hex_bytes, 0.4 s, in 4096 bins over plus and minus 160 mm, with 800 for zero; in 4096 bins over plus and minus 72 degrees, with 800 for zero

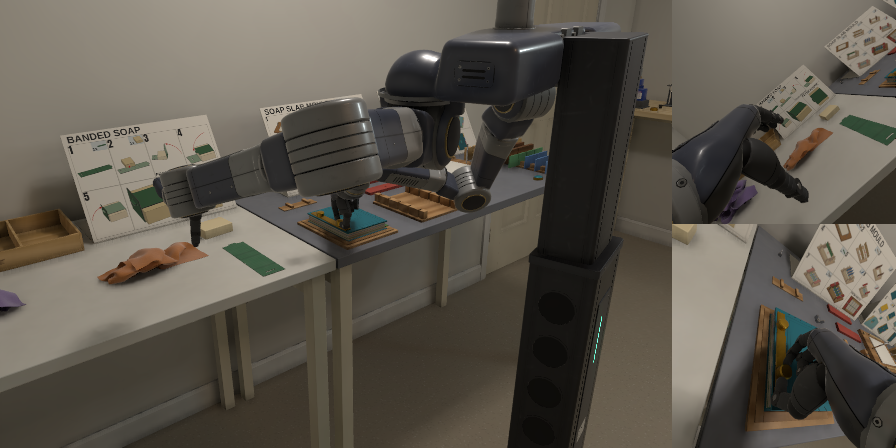R 2 547 1335, -2 100 5, -29 -6 95, 9, tips 17 30 107, 18 63 109, 6 45 62, -10 43 56, -22 42 51. L -277 360 949, -19 84 51, 30 55 -78, 96, tips 15 12 123, 21 -106 124, 4 -106 125, -13 -107 122, -28 -104 102. Base. Camera 583, -1 38 93, 100 2 0

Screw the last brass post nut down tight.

80580E80880C82E44AD157F37BD8057F28417F58007FD8468037E38518047F0841800800800800800800000800800800800800800800800800800800800800800800800800800
